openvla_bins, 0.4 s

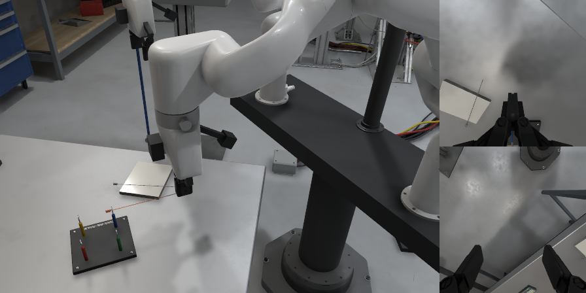R -214 -269 1027, 0 82 58, 50 50 -71, 89. L -71 73 724, 1 82 58, 36 54 -76, 0. Camera 553, 0 -82 -58

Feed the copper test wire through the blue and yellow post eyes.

128 128 128 128 128 128 255 121 130 125 128 128 128 0
